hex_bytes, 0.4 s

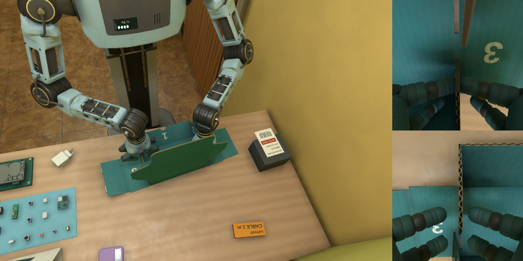R -116 870 398, 0 100 0, 93 0 38, 20, tips 19 -18 109, 19 18 109, -19 19 109, -19 -19 109. L 123 889 409, 8 97 -22, 93 0 37, 0, tips 19 6 108, 19 -6 108, -19 -24 129, -19 24 129. Base. Camera 915, 9 86 51, 99 -11 0

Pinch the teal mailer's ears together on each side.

7F78027F7800800800E638008467FD8007BE8008007C17FF80083F7FF800800800800800800FFF800800800800800800800800800800800800800800800
